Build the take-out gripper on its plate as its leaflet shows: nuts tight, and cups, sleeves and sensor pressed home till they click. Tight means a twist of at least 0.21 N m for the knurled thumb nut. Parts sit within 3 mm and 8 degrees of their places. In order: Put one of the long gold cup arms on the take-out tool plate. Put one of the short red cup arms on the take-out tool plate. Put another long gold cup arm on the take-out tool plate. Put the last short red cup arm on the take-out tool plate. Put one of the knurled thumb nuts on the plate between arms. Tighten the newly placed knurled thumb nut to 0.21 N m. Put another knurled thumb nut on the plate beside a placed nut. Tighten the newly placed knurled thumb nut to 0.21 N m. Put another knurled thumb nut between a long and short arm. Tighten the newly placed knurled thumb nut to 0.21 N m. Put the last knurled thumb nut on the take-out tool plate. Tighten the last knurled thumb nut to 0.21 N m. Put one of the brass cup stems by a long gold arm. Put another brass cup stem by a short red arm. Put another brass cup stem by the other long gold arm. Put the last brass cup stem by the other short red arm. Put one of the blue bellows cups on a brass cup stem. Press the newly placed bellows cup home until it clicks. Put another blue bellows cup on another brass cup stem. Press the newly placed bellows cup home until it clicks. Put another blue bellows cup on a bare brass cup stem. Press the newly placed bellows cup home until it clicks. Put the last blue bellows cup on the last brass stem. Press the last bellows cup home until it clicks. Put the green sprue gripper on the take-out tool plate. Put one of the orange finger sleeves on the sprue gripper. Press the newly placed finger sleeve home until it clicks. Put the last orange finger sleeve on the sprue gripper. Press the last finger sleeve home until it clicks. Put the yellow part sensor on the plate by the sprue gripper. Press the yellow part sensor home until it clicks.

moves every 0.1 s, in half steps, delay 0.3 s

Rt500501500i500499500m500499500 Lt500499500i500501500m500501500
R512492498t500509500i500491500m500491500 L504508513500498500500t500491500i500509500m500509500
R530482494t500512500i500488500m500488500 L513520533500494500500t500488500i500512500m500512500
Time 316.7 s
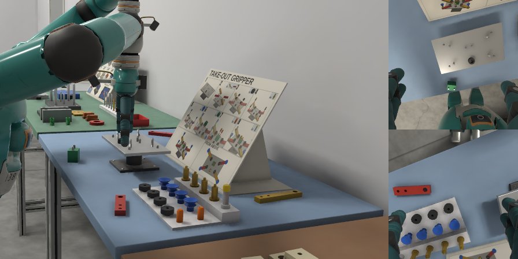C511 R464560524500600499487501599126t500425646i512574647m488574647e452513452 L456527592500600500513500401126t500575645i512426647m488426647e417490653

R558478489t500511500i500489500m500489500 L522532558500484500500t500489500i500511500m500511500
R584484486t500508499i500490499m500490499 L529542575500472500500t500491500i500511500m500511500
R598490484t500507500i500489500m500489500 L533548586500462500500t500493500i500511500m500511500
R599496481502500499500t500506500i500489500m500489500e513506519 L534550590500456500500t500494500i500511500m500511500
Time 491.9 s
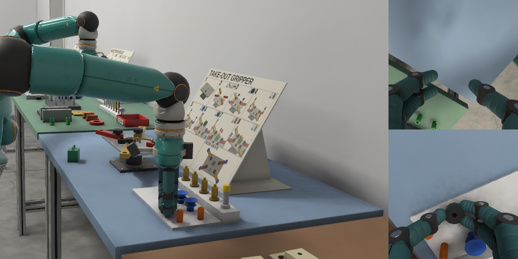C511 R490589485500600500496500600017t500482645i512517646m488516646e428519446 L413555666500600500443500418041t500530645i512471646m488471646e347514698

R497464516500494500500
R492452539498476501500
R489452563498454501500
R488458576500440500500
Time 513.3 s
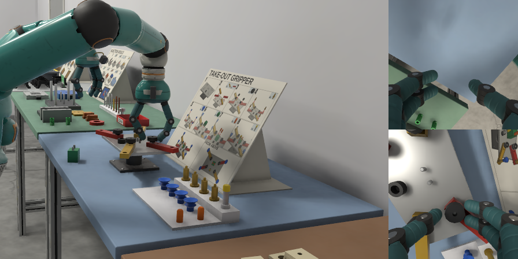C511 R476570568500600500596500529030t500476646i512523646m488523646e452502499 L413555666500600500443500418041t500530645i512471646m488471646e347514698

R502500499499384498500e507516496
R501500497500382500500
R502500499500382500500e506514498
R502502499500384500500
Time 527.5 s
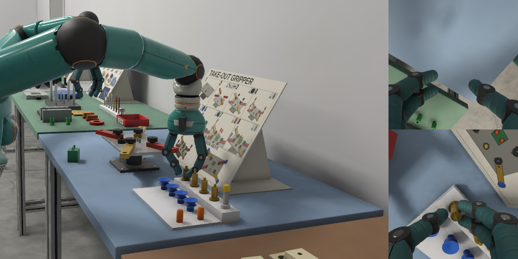C511 R498583532500600500597500475012t500485645i512514647m488513647e450509478 L413555666500600500443500418041t500530645i512471646m488471646e347514698

Rt500499501i500500499m500494500
Rt500502499i500497499m500498499
Rt500506496i500495497m500496497
Rt500505497i500496498m500499498
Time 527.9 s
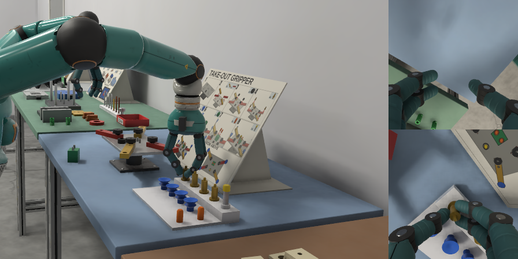C511 R498583532500600500597500475005t500488646i512510648m488508647e450509478 L413555666500600500443500418041t500530645i512471646m488471646e347514698

Rt500505498i500495499m500497499
hold
hold
R500486500i500495498
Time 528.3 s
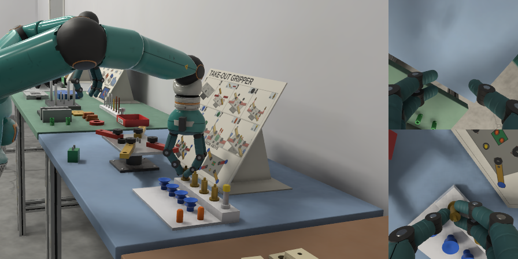C511 R498583532500600500597500475004t500488645i512510647m488508646e450509478 L413555666500600500443500418041t500530645i512471646m488471646e347514698

R498474501
R498468501t500505498
R498466501t500506498e492482503
R498458507m500496498
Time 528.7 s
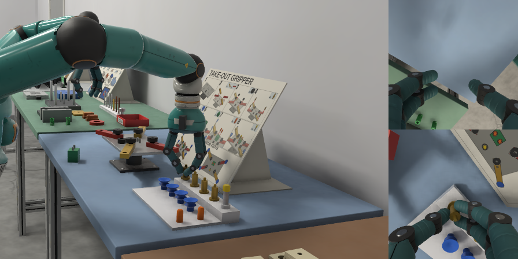C511 R498581532500600500597500475003t500488645i512509647m488507647e450509478 L413555666500600500443500418041t500530645i512471646m488471646e347514698

R494448519t500507498i500495498
R483442544i500494498
R474442566
R467452585t500506497
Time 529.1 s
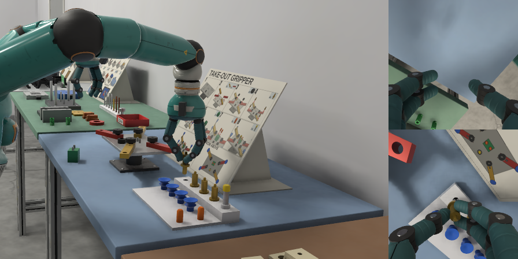C511 R498573533500600500597500475003t500489645i512509647m488507647e448506478 L413555666500600500443500418041t500530645i512471646m488471646e347514698

R464464594e507472563
R462474599e505472572
R460480600e505480572
R459488603501500502500e506490574
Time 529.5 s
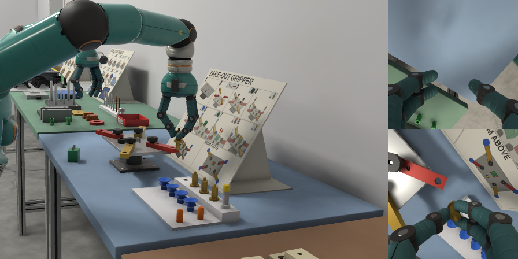C511 R491561551500600500597500475003t500489645i512509647m488507647e449499490 L413555666500600500443500418041t500530645i512471646m488471646e347514698

R460492602e503492577
R460496602e498492581
R460496602e495494584
R460500602e493500585
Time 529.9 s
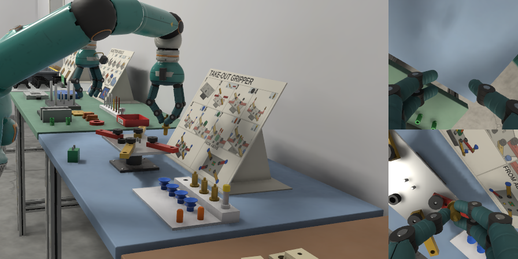C511 R484558570500600500597500475003t500489645i512509647m488507646e450496502 L413555666500600500443500418041t500530645i512471646m488471646e347514698

R460504602e490506588
R460506600e486510589
R460508600e479514589
R462510595e477518588
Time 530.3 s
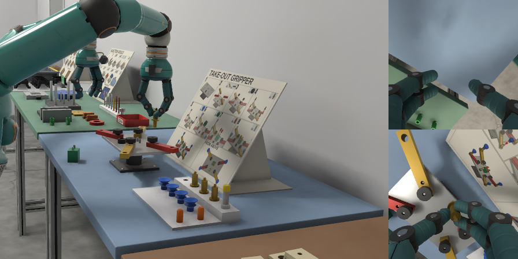C511 R475558591500600499597500475003t500489645i512509647m488507646e449495520 L413555666500600500443500418041t500530645i512471646m488471646e347514698

R466514587e476524584
R472514568e477520565
R482516546
R491508522
